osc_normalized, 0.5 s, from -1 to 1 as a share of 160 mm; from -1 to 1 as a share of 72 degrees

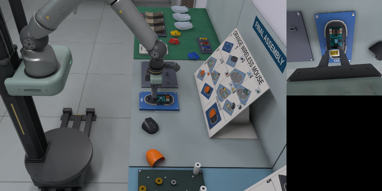R 565 -119 850, -1 0 -100, 3 -100 0, 30. Base. Camera 494 -1045 1648, 2 75 -66, 100 0 2

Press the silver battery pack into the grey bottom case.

[-0.009, -0.036, -0.058, 0.001, -0.004, -0.024, 0.55, 0.000, 0.000, 0.000]
